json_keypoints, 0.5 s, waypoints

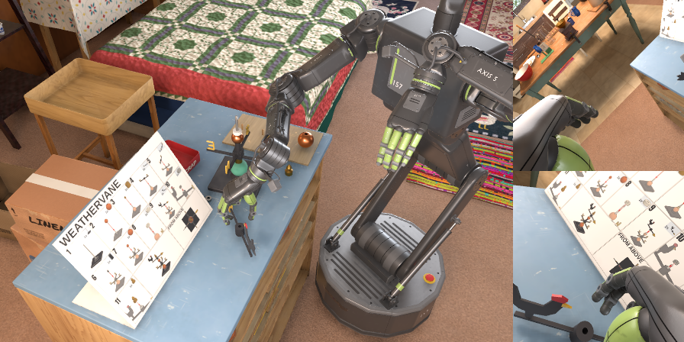R 633 -83 74, 5 11 -99, 90 -44 0, 46, tips 15 14 125, 23 81 126, 6 69 122, -10 40 66, -22 39 59. L 383 180 389, 0 0 -100, -95 -31 0, 96, tips 15 12 123, 21 -106 124, 4 -106 125, -13 -107 122, -28 -104 102. Base. Camera 1077 639 1059, -42 -59 -69, -81 58 -1
{"right": {"points": [626.6, -95.6, 193.1, 603.6, -68.3, 73.9, 662.6, -97.6, 74.0], "thumb": [15.0, 14.2, 125.2], "index": [22.7, 80.8, 126.4], "middle": [5.7, 69.3, 122.2], "ring": [-9.8, 39.9, 66.1], "little": [-21.6, 39.1, 59.3]}, "left": {"points": [382.9, 180.5, 509.3, 327.9, 162.1, 389.3, 438.0, 198.4, 389.2], "thumb": [15.0, 12.0, 123.1], "index": [21.1, -105.6, 124.2], "middle": [4.0, -106.2, 125.3], "ring": [-12.6, -106.9, 121.5], "little": [-28.1, -104.4, 102.2]}, "base": [0.0, 0.0, 0.000]}

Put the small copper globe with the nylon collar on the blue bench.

{"right": {"points": [626.7, -95.6, 192.9, 592.2, -62.6, 73.6, 674.3, -103.3, 73.8], "thumb": [15.0, -11.9, 122.9], "index": [15.1, 106.1, 124.1], "middle": [6.5, 41.7, 76.0], "ring": [-9.9, 39.9, 65.9], "little": [-21.2, 39.0, 59.5]}, "left": {"points": [383.0, 180.3, 509.3, 327.9, 162.1, 389.2, 438.1, 198.4, 389.3]}, "base": [0.2, -0.1, 0.000]}
